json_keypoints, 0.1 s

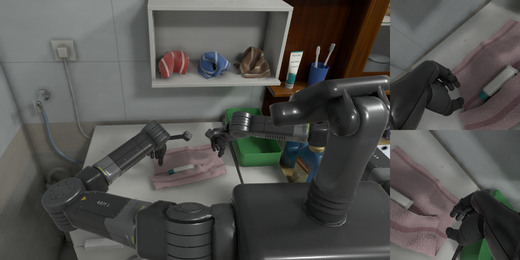R 566 88 70, 3 1 -100, 95 31 3, 22, tips 15 28 125, 21 66 125, 4 66 125, -12 66 121, -27 68 110. L 525 307 68, 3 0 -100, -99 -10 -3, 22, tips 15 -28 124, 21 -65 126, 4 -66 125, -13 -65 121, -27 -68 109. Base. Camera -301 249 786, 81 -7 -58, -6 -100 3
{"right": {"points": [562.6, 86.9, 189.5, 545.8, 81.0, 69.0, 585.8, 94.3, 70.1], "thumb": [15.1, 28.5, 124.6], "index": [20.8, 65.6, 125.5], "middle": [3.9, 65.8, 125.3], "ring": [-12.4, 66.1, 121.3], "little": [-27.1, 67.5, 109.5]}, "left": {"points": [521.7, 307.1, 188.4, 504.4, 305.3, 67.8, 546.1, 309.4, 69.1], "thumb": [15.0, -28.3, 124.4], "index": [20.9, -64.9, 125.5], "middle": [3.8, -65.8, 124.8], "ring": [-12.8, -65.4, 121.2], "little": [-27.4, -67.8, 108.8]}, "base": [0.0, 0.0, 0.000]}

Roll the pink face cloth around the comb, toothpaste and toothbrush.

{"right": {"points": [548.8, 83.1, 191.3, 529.8, 76.3, 71.1, 569.8, 90.3, 71.5], "thumb": [14.4, 28.6, 124.6], "index": [21.1, 65.2, 125.2], "middle": [3.9, 65.6, 125.0], "ring": [-12.3, 65.2, 121.3], "little": [-27.0, 67.7, 109.5]}, "left": {"points": [508.0, 303.2, 190.5, 488.4, 301.5, 70.2, 530.2, 305.6, 70.7], "thumb": [15.2, -28.1, 124.6], "index": [21.7, -64.8, 125.4], "middle": [3.8, -65.4, 124.9], "ring": [-12.9, -65.5, 121.2]}, "base": [0.1, -0.1, 0.000]}
